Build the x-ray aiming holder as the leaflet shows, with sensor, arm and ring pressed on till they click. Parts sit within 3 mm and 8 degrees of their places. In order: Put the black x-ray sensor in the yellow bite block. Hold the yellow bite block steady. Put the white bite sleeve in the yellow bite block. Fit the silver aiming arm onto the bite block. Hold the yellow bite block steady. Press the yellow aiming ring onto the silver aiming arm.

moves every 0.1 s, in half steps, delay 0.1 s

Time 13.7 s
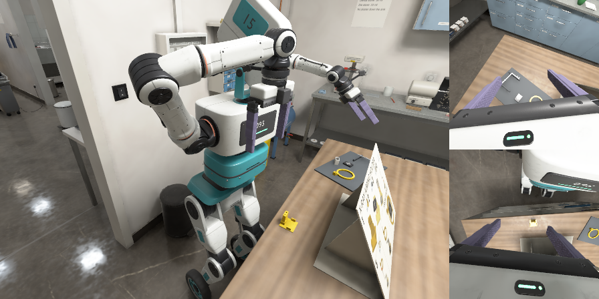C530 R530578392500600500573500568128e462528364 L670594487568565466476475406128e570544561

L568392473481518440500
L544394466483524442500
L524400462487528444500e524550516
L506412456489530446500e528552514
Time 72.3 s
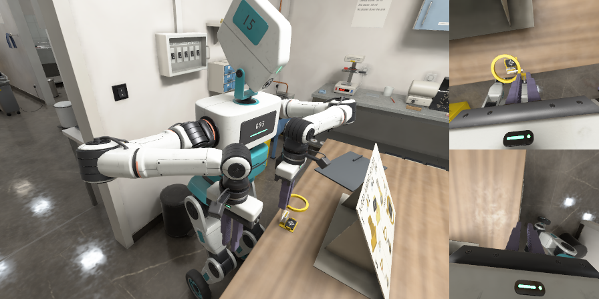C530 R505631344500600500419500558018e431570350 L549630382500600498442499419013e603567435

hold
hold
L504514502
L504508502
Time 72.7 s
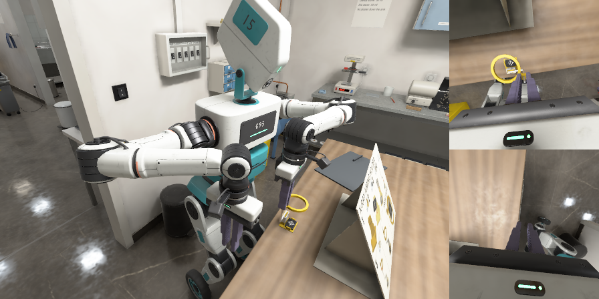C530 R505631344500600500419500558018e431570350 L549630382500600498442498419013e604567435

L504504502
L502500502502500500514
L502498502
hold
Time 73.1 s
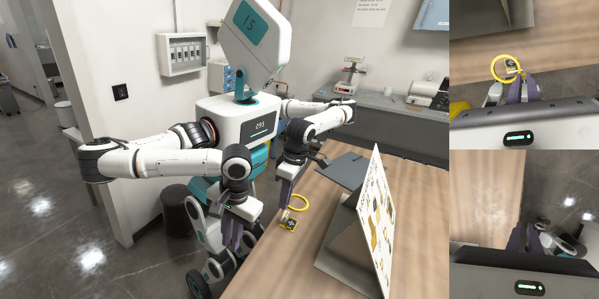C530 R505631344500600500419500558018e431570350 L549630382499600499442499419013e603567435

hold
hold
L500500500
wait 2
R500500500500500500540 L500490500
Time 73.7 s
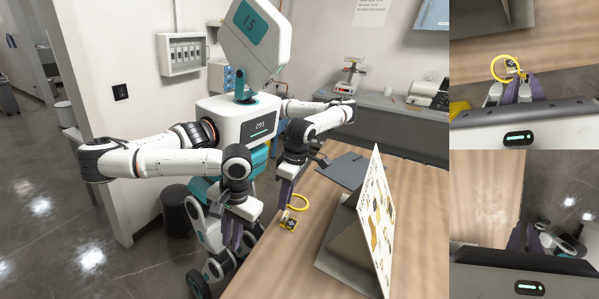C530 R505631344500600500419500558018e431570350 L550630382500600499442499419027e603567435

R500500500500500500540 L500474500
R500500500500500500540 L500454500
R500500500500500500540 L498436502500500498540
R500500500500500500540 L492426508500500500540
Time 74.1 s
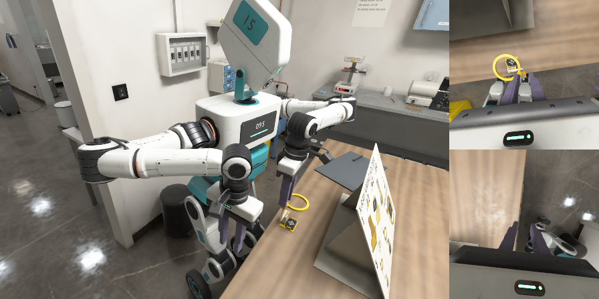C530 R505631344500600500419500558045e431570350 L550624382500600499442499419027e603565435

R500502500500500500540 L484426518500500500540
R500502500500500500540 L474436532500500500540
R500500500500500500530 L464450540500500500540
L470466534500500500540
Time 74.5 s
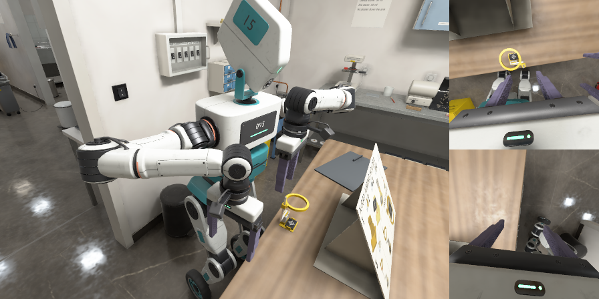C530 R505631344500600500419500558118e431570350 L546609386500600499442499419067e600556437

L480480522502500500540e490480506
L490492510502500500521e494486504
hold
hold
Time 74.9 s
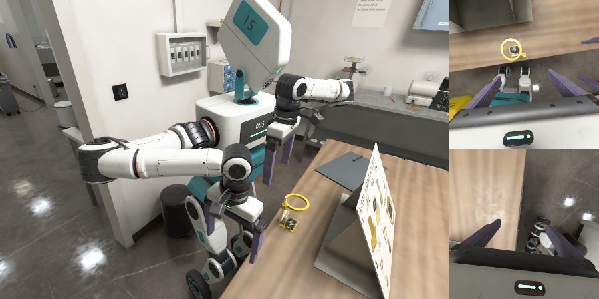C530 R505631344500600500419500558128e431570350 L541604391500600499442499419128e598552438

hold
hold
hold
hold
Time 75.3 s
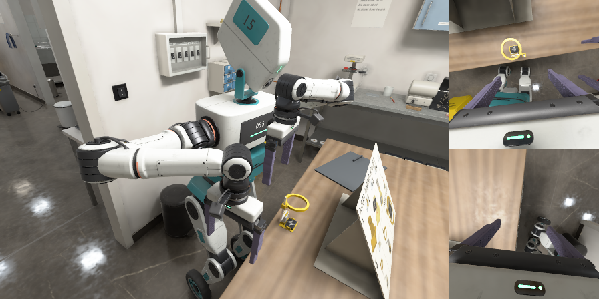C530 R505631344500600500419500558128e431570350 L541604391500600499442499419128e598552438

hold
hold
hold
